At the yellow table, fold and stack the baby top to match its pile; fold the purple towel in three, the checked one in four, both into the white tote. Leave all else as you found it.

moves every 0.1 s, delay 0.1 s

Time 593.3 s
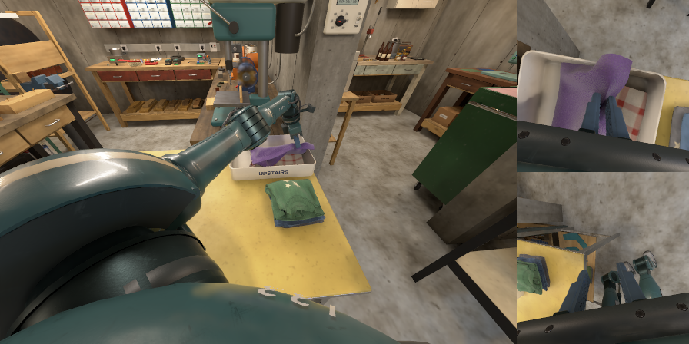C541 R591583250494593537539536415042e613546157 L544606415534594507506506400010e493549344 E545541

L502510497e484517503
L502513495500500498500e483519504
L503514495500500497500e487517501
L502512496500500497500
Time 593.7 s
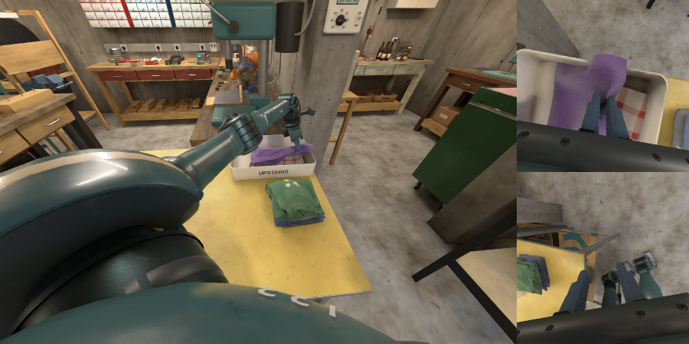C541 R591583249494593537539536415042e613546157 L545610414535593507506505400010e488555345 E545541

L501513496500500498500
L501511497500500498500
L501511497500500498500
L501511497
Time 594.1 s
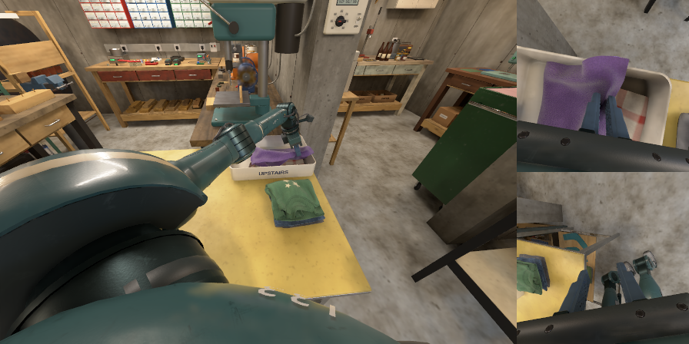C541 R591583250494593537539536415042e613546157 L546615412539592507506505400010e484561345 E545541

L500511497500501499500
L500510497
L500510498500500498500
L500508499
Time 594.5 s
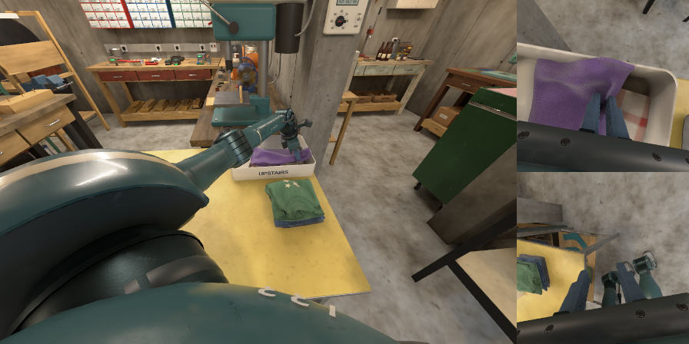C541 R591583250494593537539536415042e613546157 L546620411540591507506505400010e483564344 E545541

L499507499
L500505500500500500510
L500503499500500500505
L500501498500500500504
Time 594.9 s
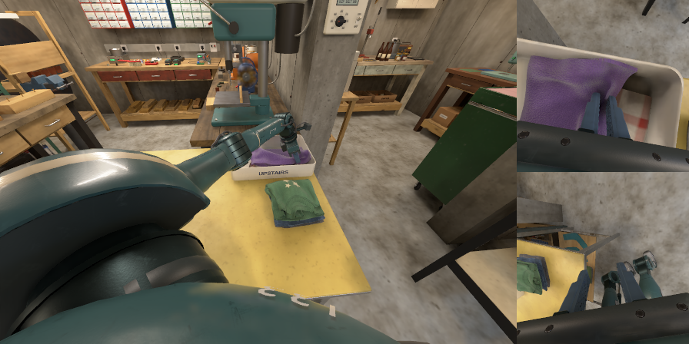C541 R591583250494593537539536415042e613546157 L546623411541591507506505400017e482566344 E545541

L500501497
L500502496500500500509
L500502496
L500500496500500500507
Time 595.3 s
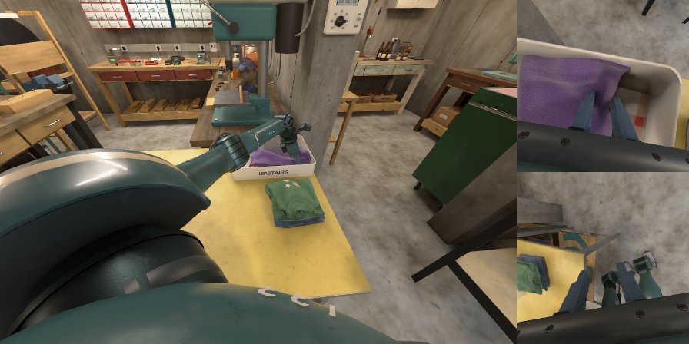C541 R591583250494593537539536415042e613546157 L546623409542591507506505400028e480567344 E545541

L500500496
L500500496500500500507
L501500496
L501499496500500500505
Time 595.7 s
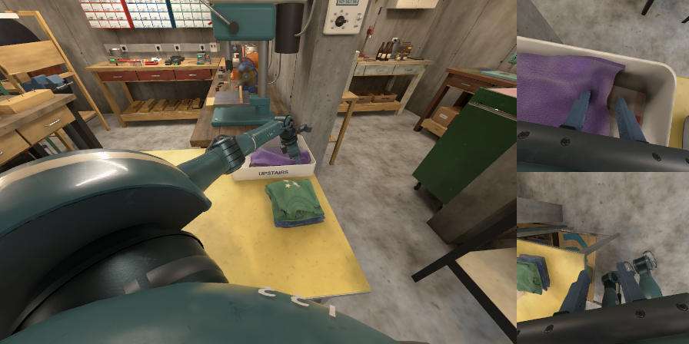C541 R591583250494593537539536415042e613546157 L546624408541591507506505400041e477569344 E545541

L500499497
L500498498
L500499498
hold
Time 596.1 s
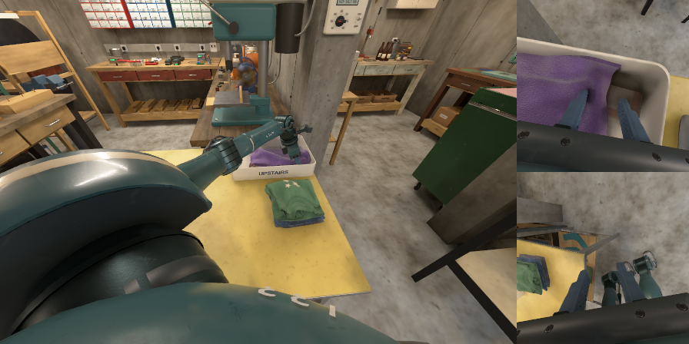C541 R591583250494593537539536415042e613546157 L546623406541591507506505400046e476570344 E545541

L500500500
hold
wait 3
L500496500
L499492500500500500503
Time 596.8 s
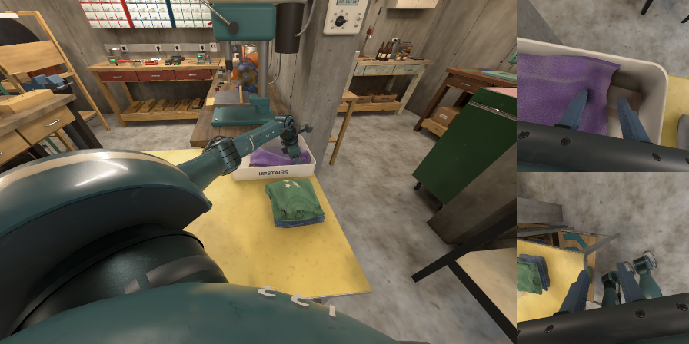C541 R591583250494593537539536415042e613546157 L546623406541591507506505400046e475570344 E545541

L497487500
L494484501500500500512
L486484505499500501500
L478488509498500502517
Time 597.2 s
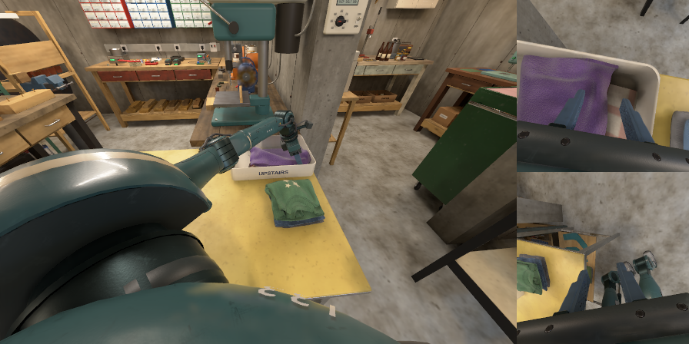C541 R591583250494593537539536415042e613546157 L545618406541591508506505400058e473568345 E545541

L467493517498500503500
L460499522497500503513
L467506518498500502500
L479509512
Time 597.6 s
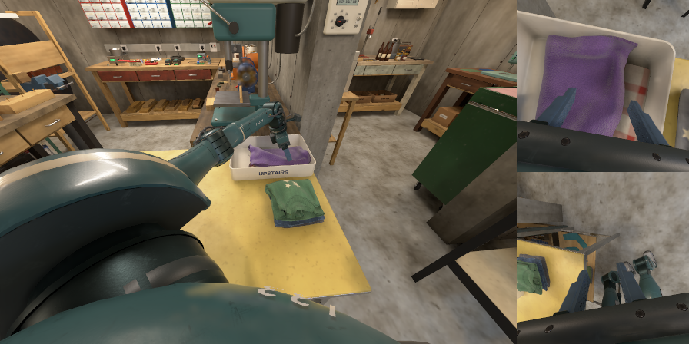C541 R591583250494593537539536415042e613546157 L532614413538592504506502400080e470564347 E545541

L490506506
hold
hold
hold
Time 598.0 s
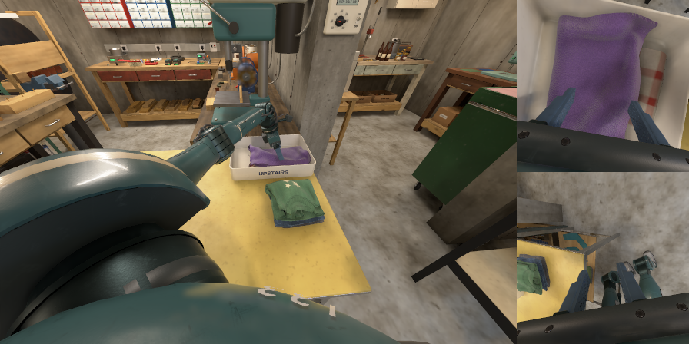C541 R591583250494593537539536415042e613546157 L526617416538593504506502400080e471563347 E545541

L500502501500500500494
L500504502501500499481
L500506503501500497500
L499509504501500496493
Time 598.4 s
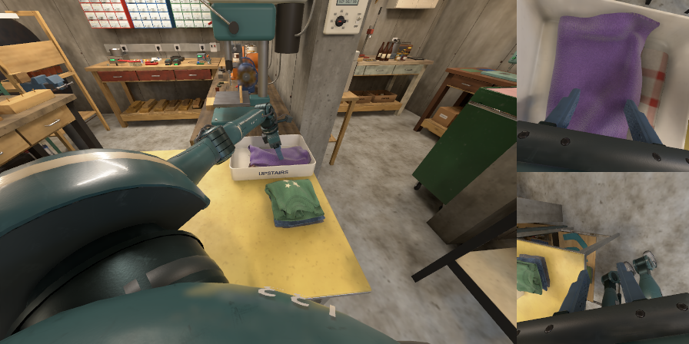C541 R591583250494593537539536415042e613546157 L526618417539592505506503400063e471563347 E545541

L500510503501500497500
L501510500
L500509500
L500509500
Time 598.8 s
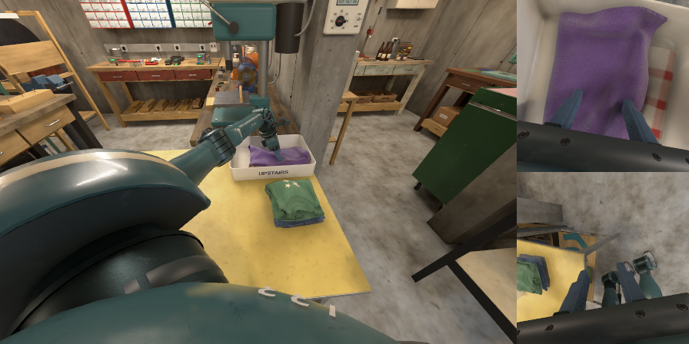C541 R591583250494593537539536415042e613546157 L526622418542591506506503400060e472564346 E545541

L500508500
L499506500
L497505501
L495504501
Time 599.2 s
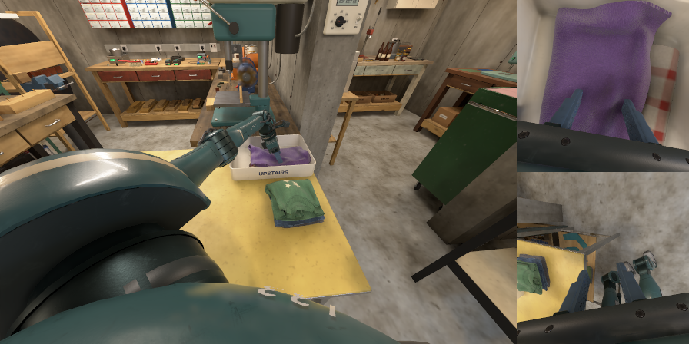C541 R591583250494593537539536415042e613546157 L526624418542590505506503400060e473565346 E545541

L491504500
L486504500
L485504501
L485504501
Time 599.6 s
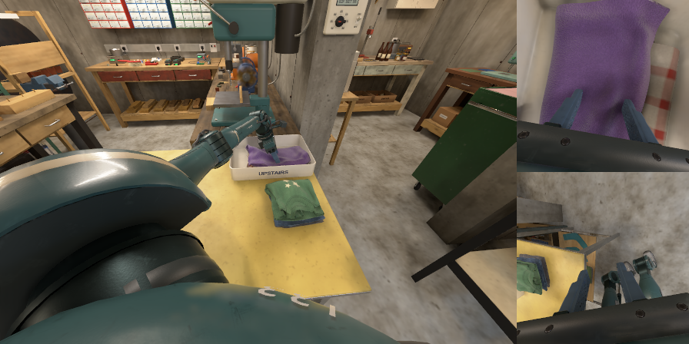C541 R591583250494593537539536415042e613546157 L522624418543590506506503400060e469566346 E545541

L486504500
L485504500
L485504500
L486504500
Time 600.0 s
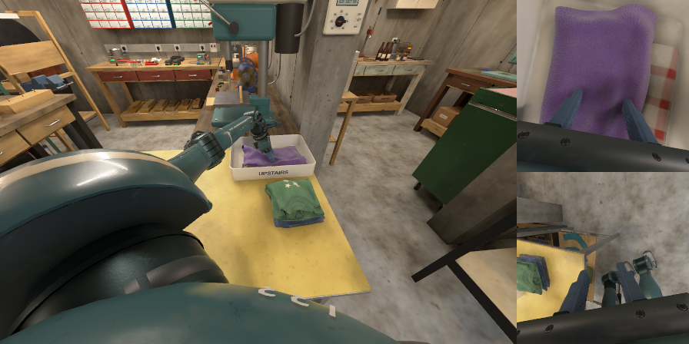C541 R591583250494593537539536415042e613546157 L516624418543590506506503400060e463567346 E545541

L488504500
L491504500
hold
hold
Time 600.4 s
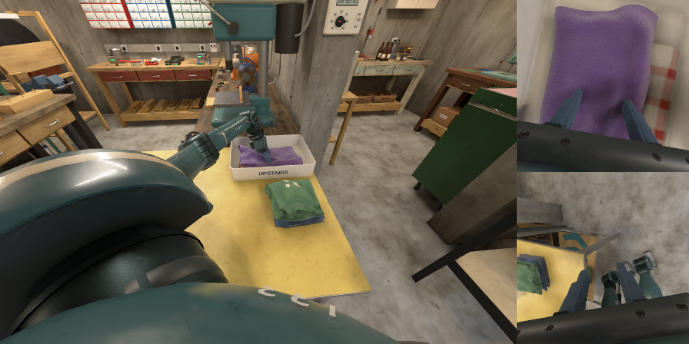C541 R591583250494593537539536415042e613546157 L513624418543590506506503400060e460567346 E545541

hold
L497501500
L496498500
L496492500
L497485500
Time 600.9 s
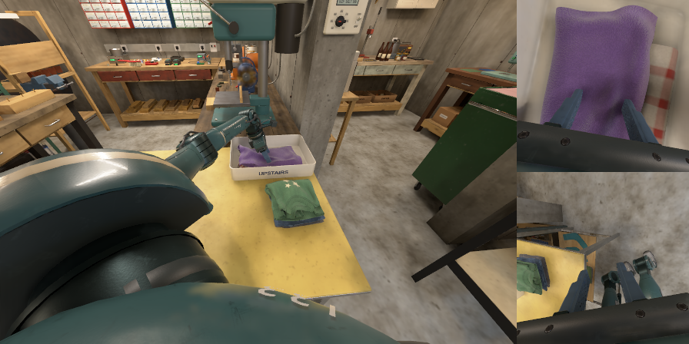C541 R591583250494593537539536415042e613546157 L512622418542591505506503400060e458567346 E545541

L498479501
L500476500501502502503
L500473499501506506500
L500472498501510509503
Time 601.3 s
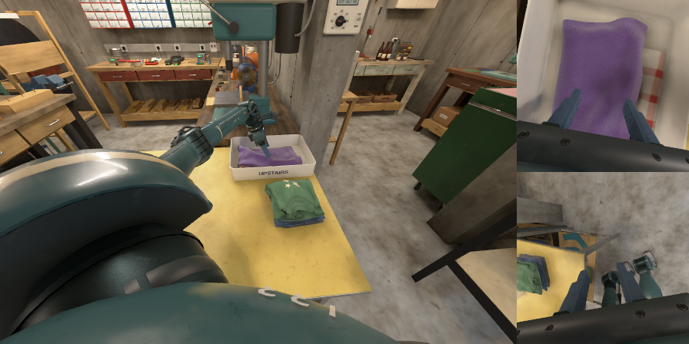C541 R591583250494593537539536415042e613546157 L512614418540592506504504400063e456564347 E545541

L501468497502512510500
L502464496502513511503
L503461495501513511500
L505460494501512511500
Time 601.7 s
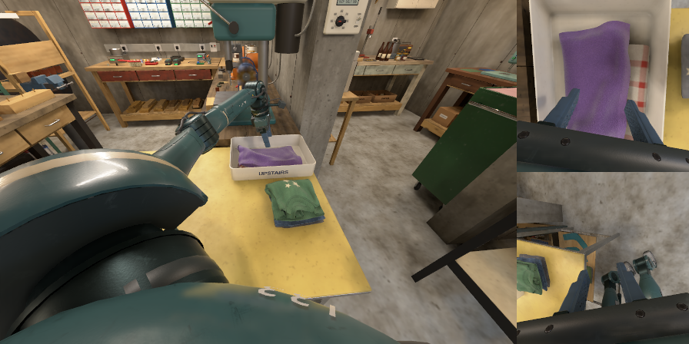C541 R591583250494593537539536415042e613546157 L512596416524597502482506402069e463553349 E545541

L504468495501509509500
L503477497501506506500
L501489499
L500497500500501501500
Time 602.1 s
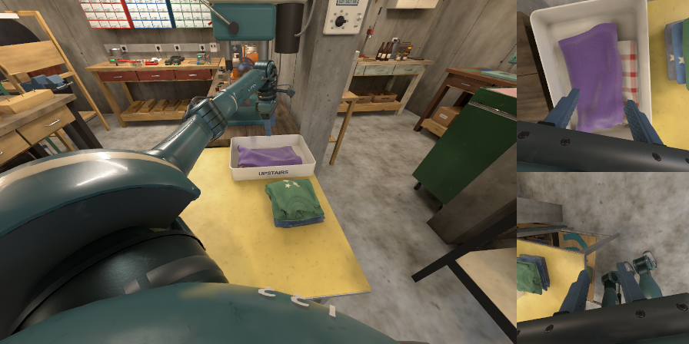C541 R591583250494593537539536415042e613546157 L513586414515599501472505404069e468547350 E545541

L500500500
hold
L500500500500500500503
L500500499500503500500
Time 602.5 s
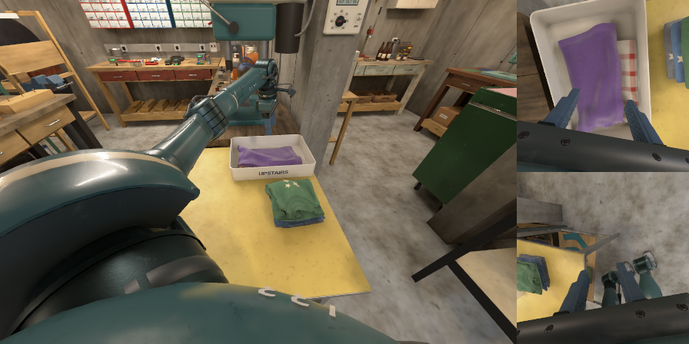C541 R591583250494593537539536415042e613546157 L513586414514599501472505404069e468547350 E545541

L500499497501506501506
L499498494501510502500
L498496492501514503505e497505500
L498495492501516503500e496504499
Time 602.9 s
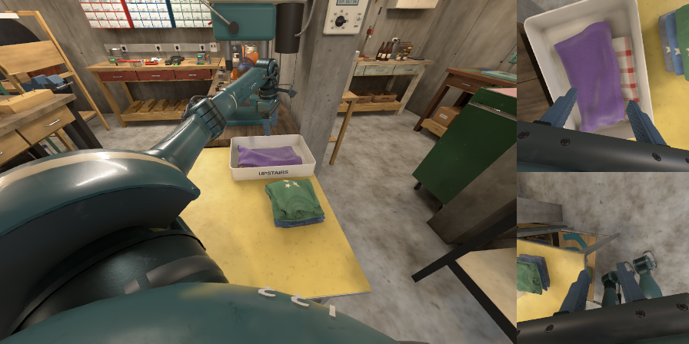C541 R591583250494593537539536415042e613546157 L513585413512599501460506408079e467547350 E545541

L499496492502516503504
L498496492502516503500
L498496491501516504504
L498496491501516504500
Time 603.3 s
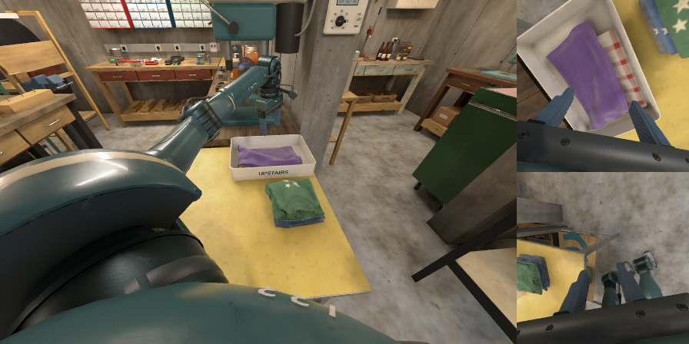C541 R591583250494593537539536415042e613546157 L512583409508600501439506421087e464549350 E545541

L499496492502516503504
L498496492502516503500
L498495492501515503504
L499495492501515503500
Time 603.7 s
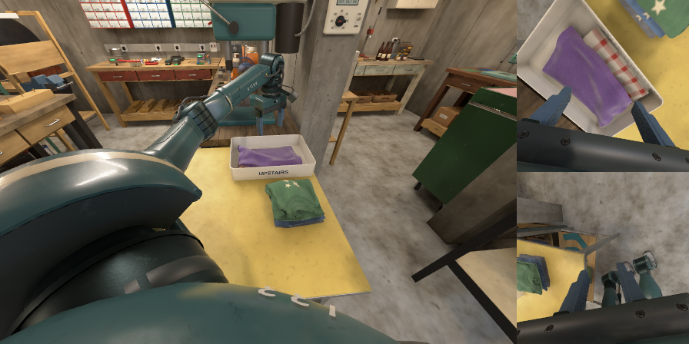C541 R591583250494593537539536415042e613546157 L512581405503600503421504438095e461549350 E545541

L499495492502516503503
L499496492502516504500
L498496493501515504500
L499496495501512502500
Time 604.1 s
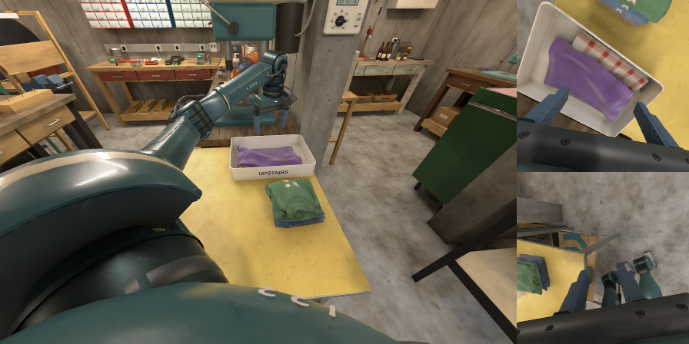C541 R591583250494593537539536415042e613546157 L511579402499600506409501459098e459548350 E545541

L499498496501508501500
L499500498500504501500
L500500499500501501503
hold
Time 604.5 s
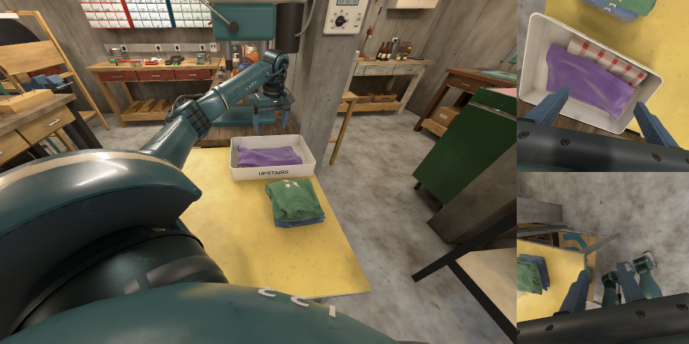C541 R591583250494593537539536415042e613546157 L510578400498600507405500469098e457548350 E545541

hold
hold
hold
R500500500500500500507 L496499493
R500500500500500500515 L492499484e479497498
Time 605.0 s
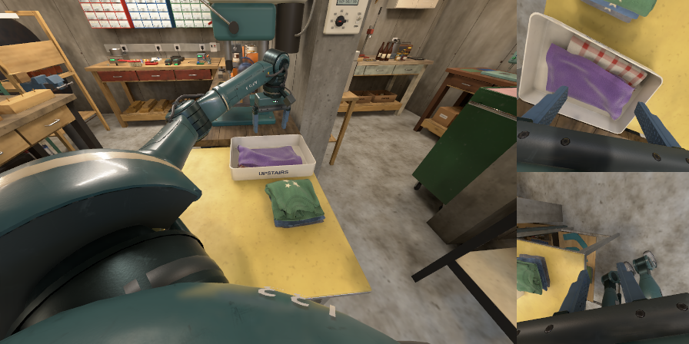C541 R591583249494593537539536415042e613546157 L510578399497600507405500468101e456548350 E545541

L485498472e466494496
R500500500500500500514 L481496462501500500503e459495493
L478497457e458498490
R500500500500500500509 L478496457500500500500e463497489
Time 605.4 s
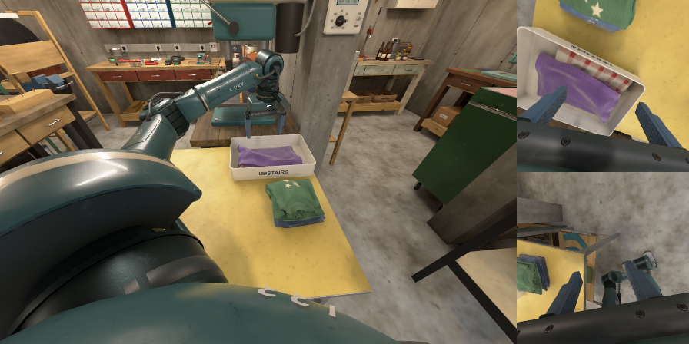C541 R591583250494593537539536415065e613546157 L504577387497600509405500468104e444546348 E545541

L478496457500500500500
R500500500500500500509 L478496456501500501500
L478497457
R500500500500500500509 L479496457500500500503
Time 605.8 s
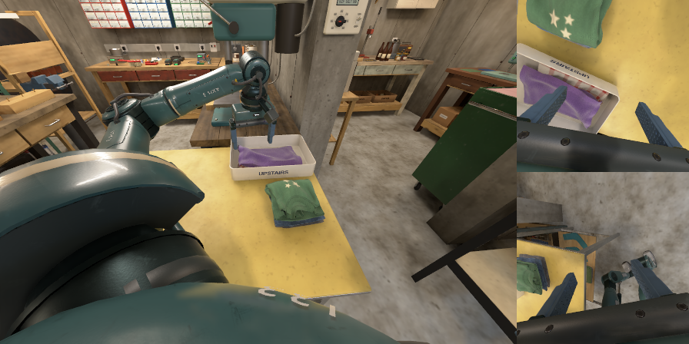C541 R591583250494593537539536415083e613546157 L494576368496599511405500469104e429545343 E545541

L479496458500500500500
R500500500500500500509 L478496457
L478496457501500501500
R500500500500500500509 L480496460
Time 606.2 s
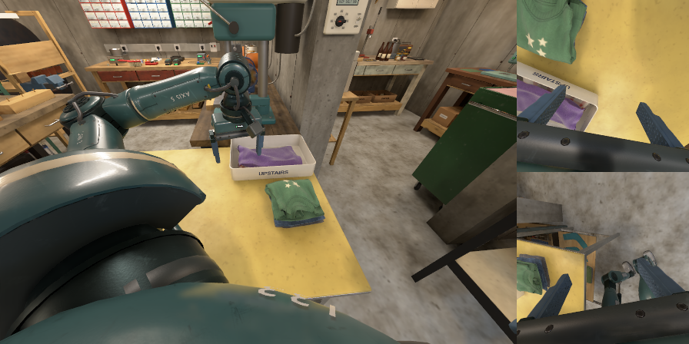C541 R591583250494593537539536415100e613546157 L484575349496599512405500468107e416541335 E545541

L484497469
L489498479
L495499490500500500500
hold
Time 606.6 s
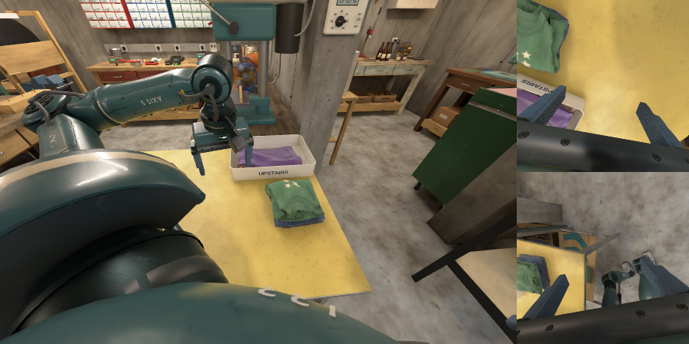C541 R591583250494593537539536415109e613546157 L478574337495599513405500468107e408538328 E545541

L500500500
hold
hold
hold
